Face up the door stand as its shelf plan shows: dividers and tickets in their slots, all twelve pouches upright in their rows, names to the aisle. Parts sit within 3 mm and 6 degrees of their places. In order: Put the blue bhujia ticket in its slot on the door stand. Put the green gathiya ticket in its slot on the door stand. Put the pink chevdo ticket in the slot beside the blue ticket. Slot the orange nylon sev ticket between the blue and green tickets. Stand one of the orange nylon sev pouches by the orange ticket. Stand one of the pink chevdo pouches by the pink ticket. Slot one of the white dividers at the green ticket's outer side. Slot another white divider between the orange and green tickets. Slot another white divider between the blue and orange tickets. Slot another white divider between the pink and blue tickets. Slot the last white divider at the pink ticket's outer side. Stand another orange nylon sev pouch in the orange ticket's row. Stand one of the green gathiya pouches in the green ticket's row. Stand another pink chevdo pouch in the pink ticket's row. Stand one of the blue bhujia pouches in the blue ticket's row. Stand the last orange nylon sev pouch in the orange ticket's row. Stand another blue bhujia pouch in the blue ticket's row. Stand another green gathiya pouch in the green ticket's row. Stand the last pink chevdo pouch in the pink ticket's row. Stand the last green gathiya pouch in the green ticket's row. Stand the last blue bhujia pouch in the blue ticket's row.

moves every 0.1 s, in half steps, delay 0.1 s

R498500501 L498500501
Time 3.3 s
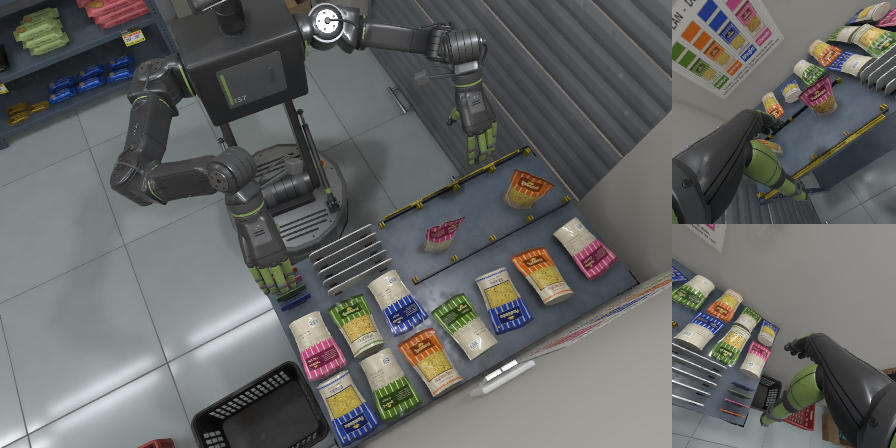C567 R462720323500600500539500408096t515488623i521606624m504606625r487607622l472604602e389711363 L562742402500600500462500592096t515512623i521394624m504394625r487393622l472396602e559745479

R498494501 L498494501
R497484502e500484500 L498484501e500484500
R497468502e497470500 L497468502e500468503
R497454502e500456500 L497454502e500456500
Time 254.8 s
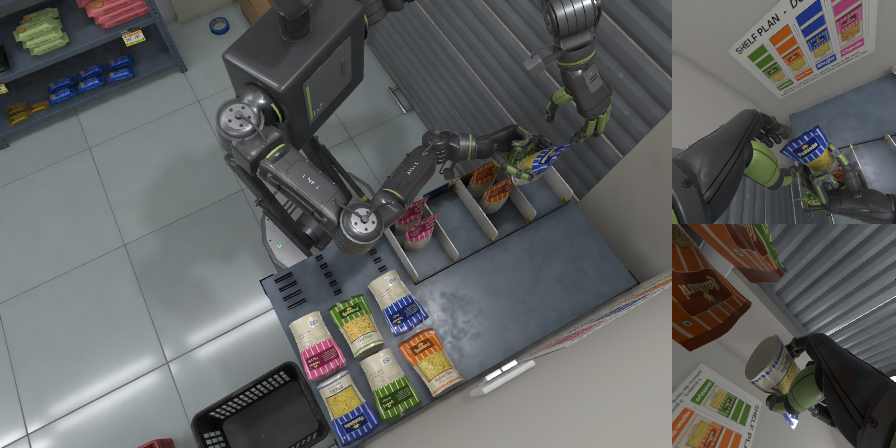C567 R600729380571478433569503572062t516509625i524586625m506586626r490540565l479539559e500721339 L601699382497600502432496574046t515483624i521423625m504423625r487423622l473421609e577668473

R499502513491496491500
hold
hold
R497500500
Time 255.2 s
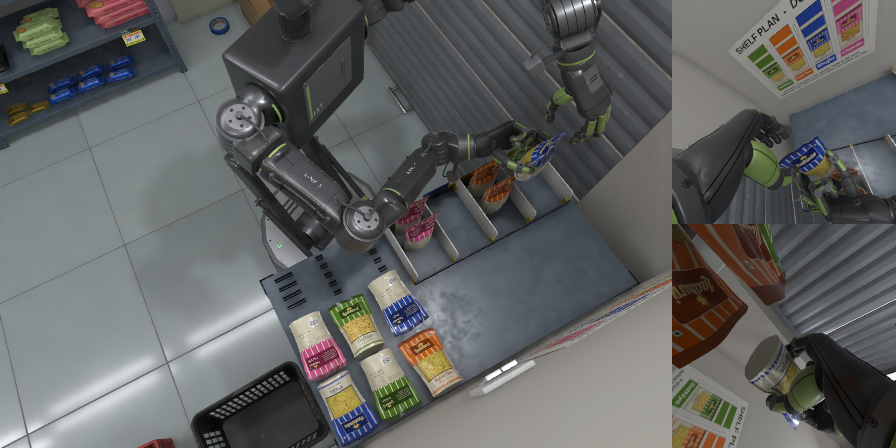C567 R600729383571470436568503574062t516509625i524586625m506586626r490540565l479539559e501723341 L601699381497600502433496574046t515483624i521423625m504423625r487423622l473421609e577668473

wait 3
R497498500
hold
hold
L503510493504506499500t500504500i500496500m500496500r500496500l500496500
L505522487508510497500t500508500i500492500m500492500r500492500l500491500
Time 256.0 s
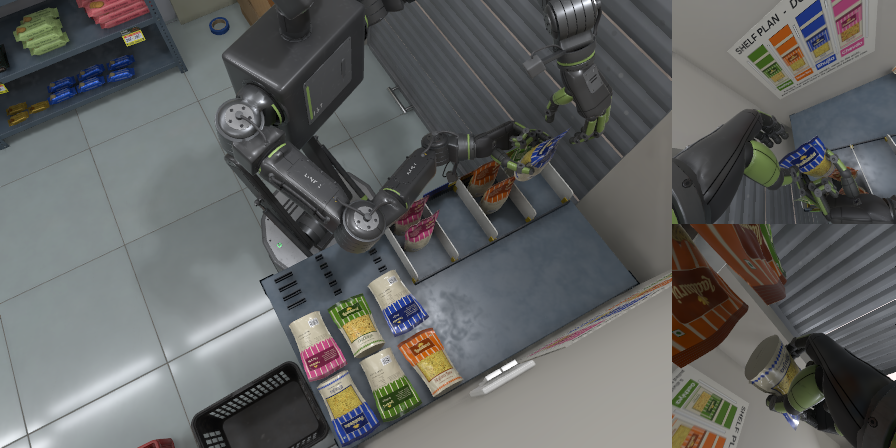C567 R600729383571470436568503574062t516509625i524585625m506586626r490540565l479539559e501723340 L601700381497600502433496574046t515483624i521423625m504423625r487423622l473421609e577668473

R497498500 L501534492e503506491
L498542501e505508507
L495550506
L493556507r500499500
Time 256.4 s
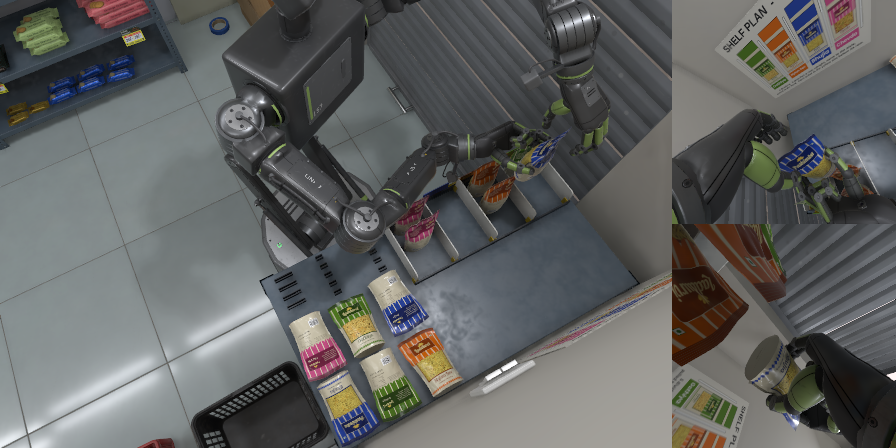C567 R600729383571471436568503573062t516509625i524585625m506586626r490540565l479539559e501723340 L602706380498600506436494576061t515491624i521415625m504415625r487415622l472412609e578669472

L495548506
L495536503
L495520503
hold
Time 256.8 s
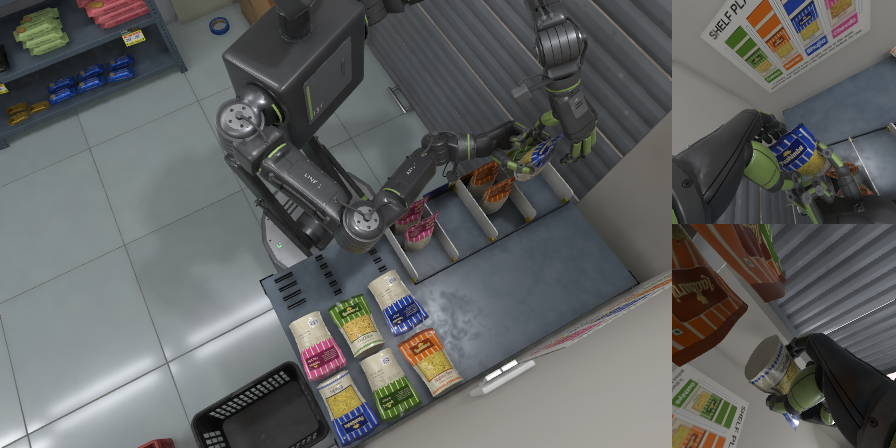C567 R600729383571471436568503574062t516509625i524585625m506586626r490540565l479539559e501723340 L601717381498600506436494576061t515491624i521415625m504415625r487414622l472412609e580674474

hold
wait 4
Lt501490500i500507500m500507500
Lt502481501i501507502m499507502
Lt501483501i502506501m499506502
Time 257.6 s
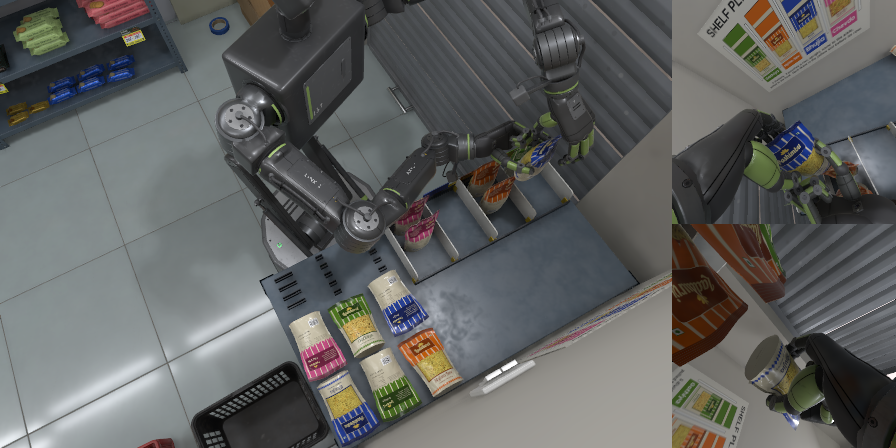C567 R600729383571470436568503573062t516509625i524585625m506586626r490540565l479539559e501723340 L601717381498600506436494576058t515489624i521417625m504417625r487414622l472412609e580674474

Lt501483500i502506501m499507502
Lt502483499i501506501m500508501
Li500506501m500509500
Lt501493499i499507500m501510499
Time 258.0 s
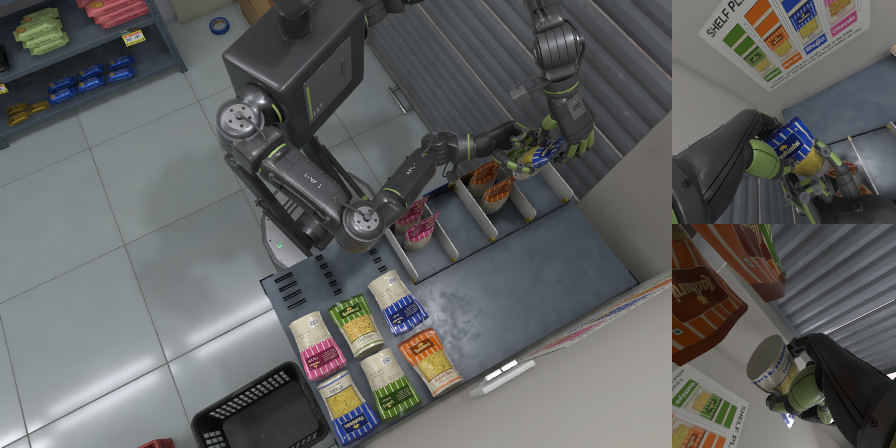C567 R600729383571471436568503573062t516509625i524585625m506586626r490540565l479539559e501723340 L601717381498600506436494576025t517466625i523426627m503427628r487414622l472412609e580674474

Li499509499m501510498
Li499509499m501510498
Li499509499m500510497
Li499509498m500510497
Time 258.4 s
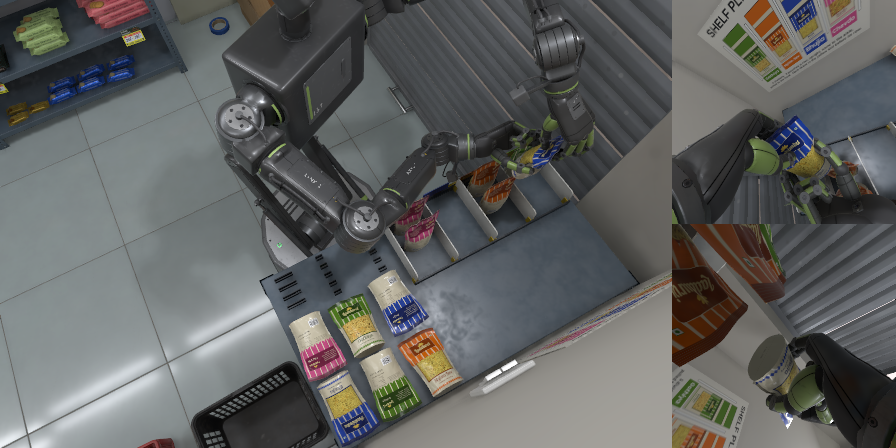C567 R600729383571471436568503574062t516509625i524585625m506586626r490540565l479539559e501723340 L601717381498600506436494576011t518462625i522434627m504438626r487414622l472412609e580674474

Li499510498
Li499509498
hold
Li500505499
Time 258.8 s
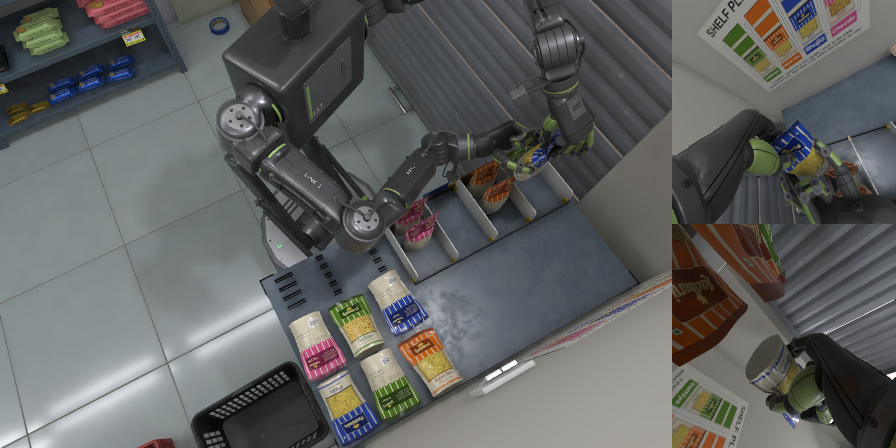C567 R600729383571470436568503574062t516509625i524585625m506586626r490540565l479539559e501723340 L601717381498600506436494576004t518463625i521443625m504446624r487414622l472412609e580674474

Rt499499500i500501500m500501500
Rt499492501i500507501m500507500r500500501 Li500503499
Rt500485500i500513501m500513500l500500501
Rt500485499i500513500m500514500
